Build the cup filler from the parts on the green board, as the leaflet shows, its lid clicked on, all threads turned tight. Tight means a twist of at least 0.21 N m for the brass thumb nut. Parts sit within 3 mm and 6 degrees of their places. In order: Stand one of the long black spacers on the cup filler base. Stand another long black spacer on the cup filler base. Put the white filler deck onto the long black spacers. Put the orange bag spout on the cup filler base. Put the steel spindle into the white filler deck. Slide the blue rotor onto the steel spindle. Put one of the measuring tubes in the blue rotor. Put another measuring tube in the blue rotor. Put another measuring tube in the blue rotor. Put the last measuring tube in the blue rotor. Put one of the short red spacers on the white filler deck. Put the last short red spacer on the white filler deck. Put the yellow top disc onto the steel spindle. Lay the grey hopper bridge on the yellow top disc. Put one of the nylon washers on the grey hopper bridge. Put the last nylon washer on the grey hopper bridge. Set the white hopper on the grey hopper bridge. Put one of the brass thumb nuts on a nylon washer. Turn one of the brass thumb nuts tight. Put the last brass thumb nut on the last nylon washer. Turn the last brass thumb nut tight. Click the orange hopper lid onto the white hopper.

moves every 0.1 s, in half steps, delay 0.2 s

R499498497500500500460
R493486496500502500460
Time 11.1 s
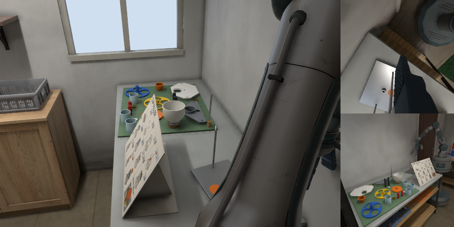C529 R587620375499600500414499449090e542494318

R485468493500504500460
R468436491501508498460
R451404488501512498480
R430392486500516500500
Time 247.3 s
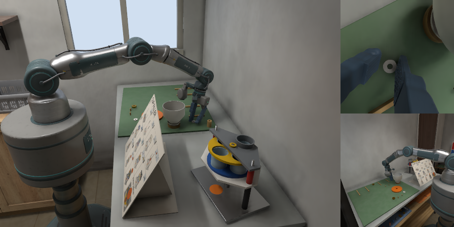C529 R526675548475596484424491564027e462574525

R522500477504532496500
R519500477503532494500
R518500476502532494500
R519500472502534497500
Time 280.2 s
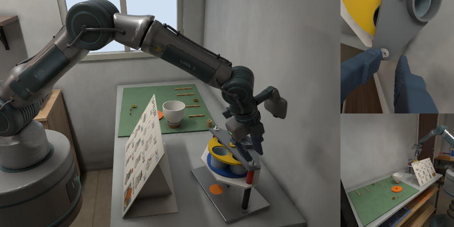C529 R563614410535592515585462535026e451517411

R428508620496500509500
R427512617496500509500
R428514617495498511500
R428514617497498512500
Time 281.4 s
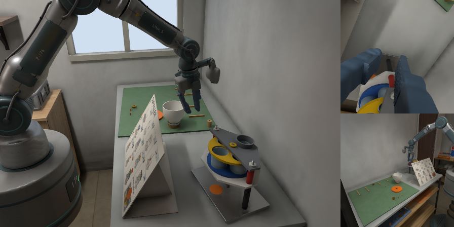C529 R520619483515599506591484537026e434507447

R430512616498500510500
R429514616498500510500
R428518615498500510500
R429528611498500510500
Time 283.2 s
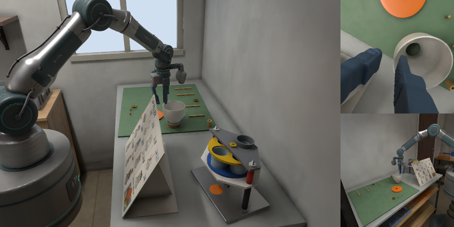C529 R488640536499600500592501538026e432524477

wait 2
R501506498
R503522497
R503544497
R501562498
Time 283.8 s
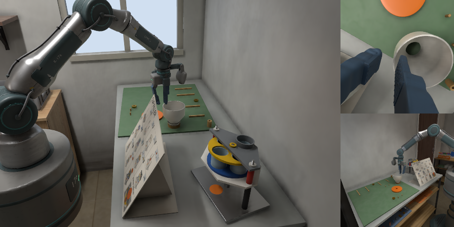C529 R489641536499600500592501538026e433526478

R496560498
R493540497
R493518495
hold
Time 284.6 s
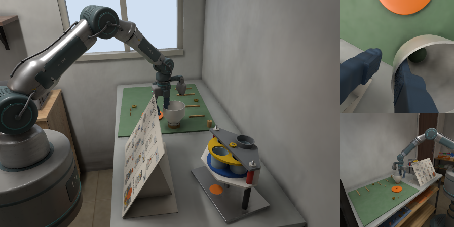C529 R488655535499600499592501538026e436532481

hold
hold
hold
R498462499
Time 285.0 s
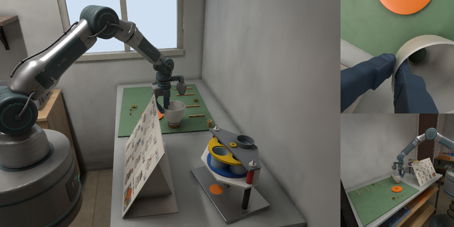C529 R488655535499600499592501538005e436532481

R502424494
R513398473
R527398446
R542410425
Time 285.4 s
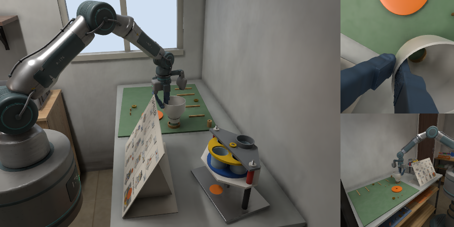C529 R490643533499600499592501538005e434525477

R553424410
R557436400499500502500
R558440398
R558442398
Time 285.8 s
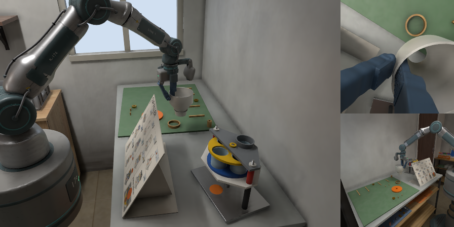C529 R500626516498600500592501538005e435516464

R558442398
R559442397498500499500
R559442397
R559442397497500501500
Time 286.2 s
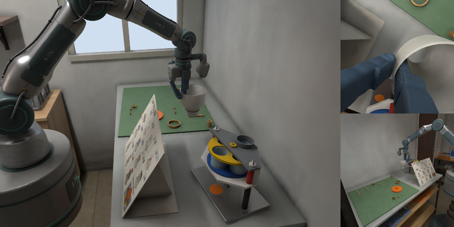C529 R513615495498600500592502538005e437511452

R558442398
R558442399
R558442399500500500500
R559442397
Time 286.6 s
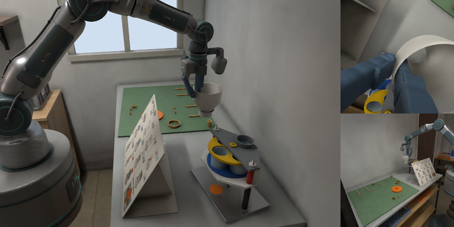C529 R526603474497600499592503539005e441511443

R559446397
R559452397
R560460395497500501500
R560478393
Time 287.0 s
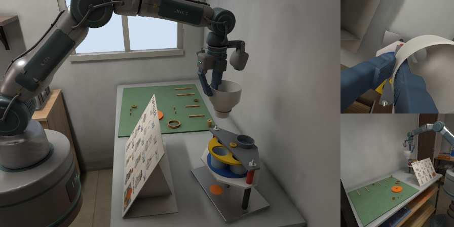C529 R539592452497600500592503539005e448515433

R559502397
R543538423
R523562456
R507552483
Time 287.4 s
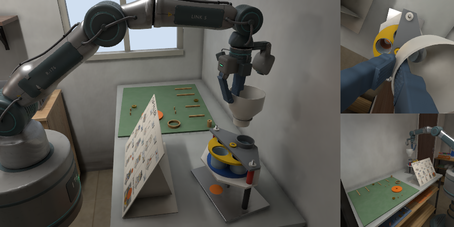C529 R551593431495600500592504539005e459526425

R499526497
R497506503
hold
hold
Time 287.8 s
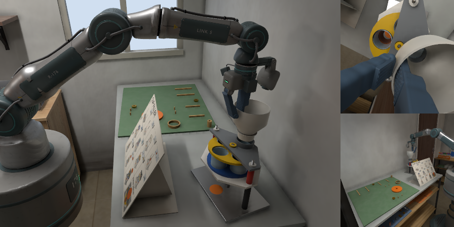C529 R552601429496600499592504539005e460528424

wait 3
R495496502
R494496504
hold
hold
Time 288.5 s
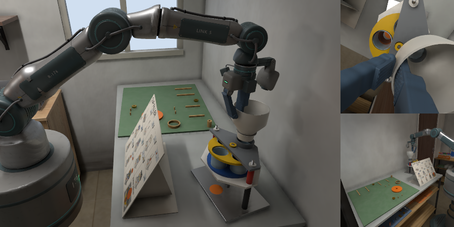C529 R552601430496600499592504539005e459527424

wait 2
R497500501
R497504501498500499500
R497506501
R497504501
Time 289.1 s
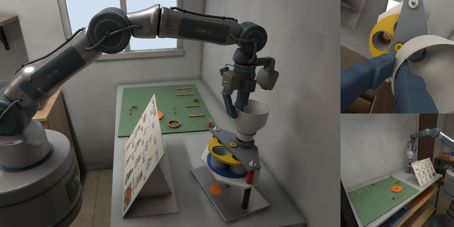C529 R552601430496600499592504539005e460528424

R497504501
R497506501
R496508500
R496508500
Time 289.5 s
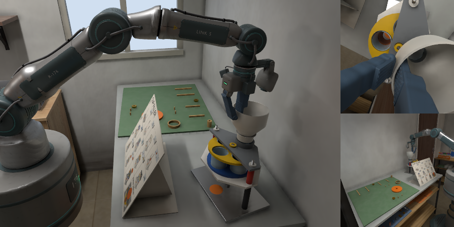C529 R552603430496600498592504539005e460528425

R496506500
R497506501
R498508499
R496508498
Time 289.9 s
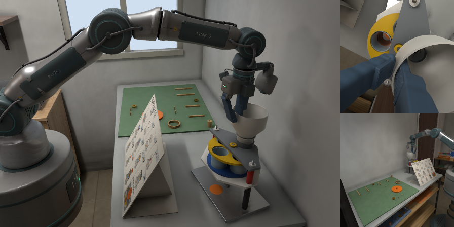C529 R552605430496600498592504539005e460528425

R496508500
R496508500
R497508501
R497506501498500499514
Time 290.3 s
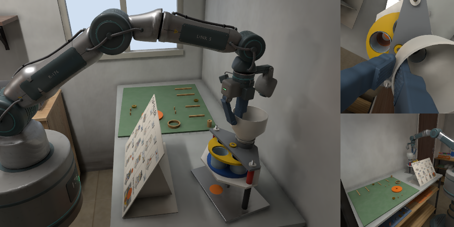C529 R552607430496600498592504539005e460528425

hold
hold
hold
hold
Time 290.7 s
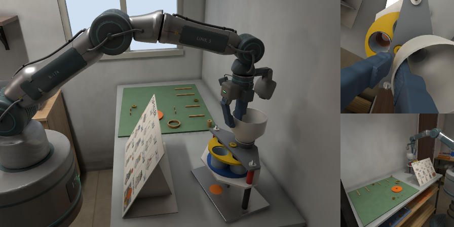C529 R552609430496600497592505539020e460529425

hold
R500496500
R502494501
R501484503
R497472501
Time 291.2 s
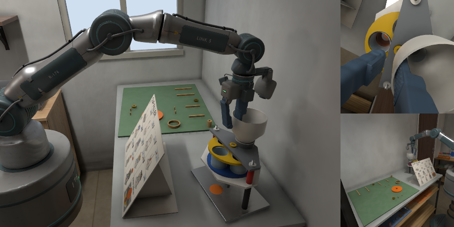C529 R553608430496600497592505539020e461529425

R496450500
R494432504500498500518
R478434527500488500500
R457452554500474500500
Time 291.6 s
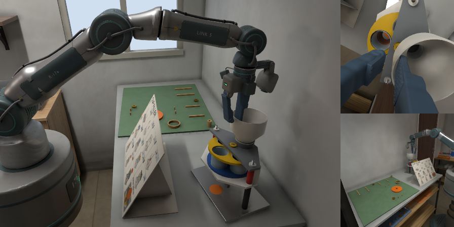C529 R553599430496600497592504539020e460528425

R438488582501460498500
R428520597501450498500
R423540605502446501500
R425546604502448501500
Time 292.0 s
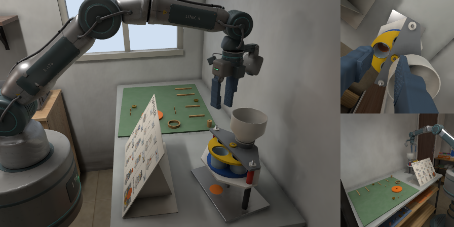C529 R542596446498600497578503562038e449516432

R426548601501448501500
R424546602501448502500
R424544601503448501500
R423546600502448499500
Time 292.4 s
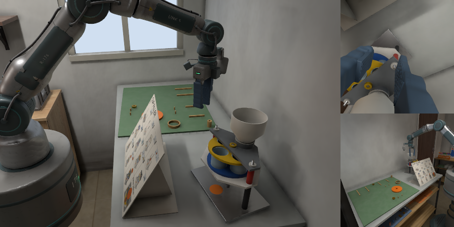C529 R526606467499600496549504587038e441510441

R424546601502448499500
R425546600503450501500
R426546600502450502500
R426546600502448502500
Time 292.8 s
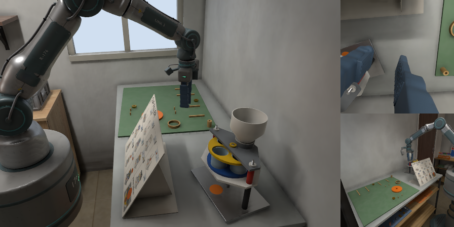C529 R510617489500600497513503599038e435509451

R425546601502448500500
R423546599502448500500
R423546599502448502500
R424546600501448502500
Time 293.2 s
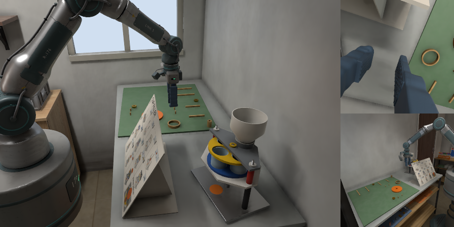C529 R495627511501600498475503597038e430511462

R426546601504448501500
R427546600504448502500
R425544599502450501500
R425546599502450501500
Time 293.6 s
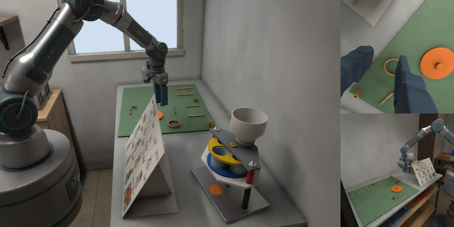C529 R479638532501600498440502580038e426517475

R425546600503448500500
R426546600503448500500
R425544600501448502500
R424546599501448502500
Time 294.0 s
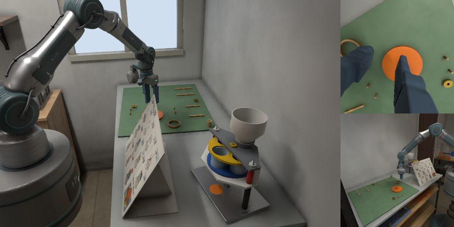C529 R463648554501600499415501552038e421527489

R426546600503448501500
R425546599503448501500
R428544597502450501500
R433542589502454502500
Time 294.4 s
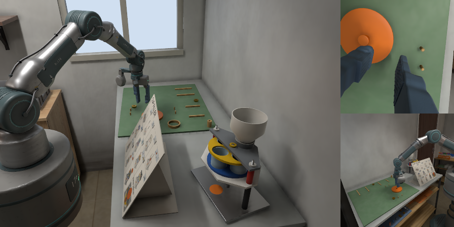C529 R448658575500600499401500516038e414542503

R448530569502464502500
R465518545502476500500
R484506521502488500500
R493500505
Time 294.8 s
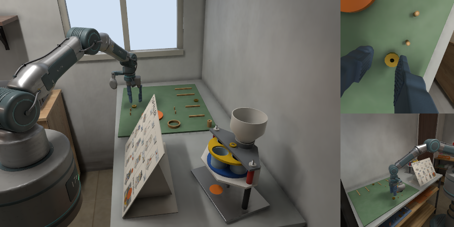C529 R437666591500600499401500489038e408557511

hold
hold
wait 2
R501496496
R501496494
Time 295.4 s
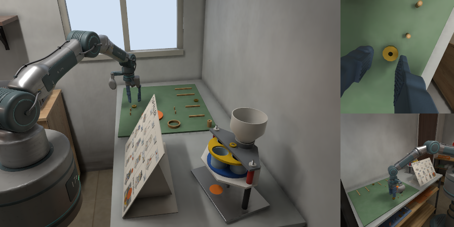C529 R436666592499600500401499487038e408558511

hold
hold
hold
R495516495
R493534495
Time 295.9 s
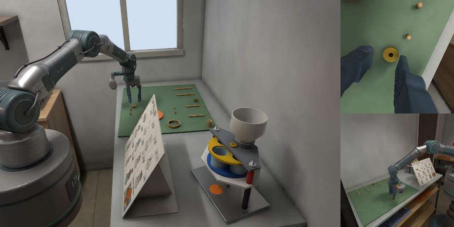C529 R436666592499600500401499487038e408558511

R495544495
R500536498
R503520496
R501506496
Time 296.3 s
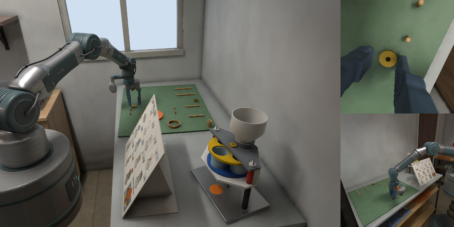C529 R435674591499600499401499487038e408563513

hold
R498496498500500500462
hold
hold
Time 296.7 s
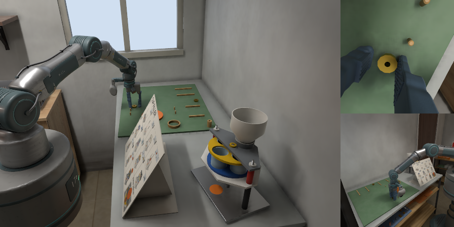C529 R436676591499600500401499487038e409564513

hold
hold
hold
R496472497
R499444494
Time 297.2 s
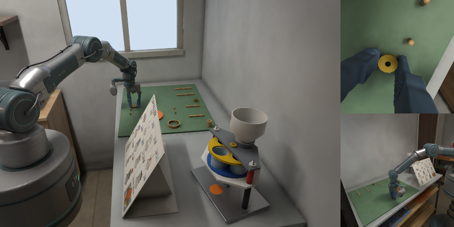C529 R436676591499600499401499487029e409564513

R511412477
R526396455500498500500
R544398431
R555414411498496500500
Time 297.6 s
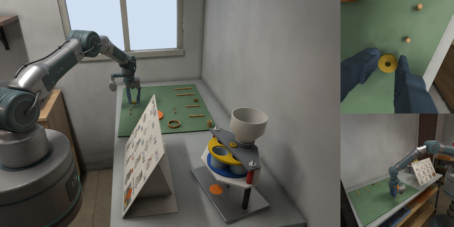C529 R438663588499600500401500487029e409549508

R563432400498496500500
R567440395498496500500
R568446391498496500500
R567448392498496500500
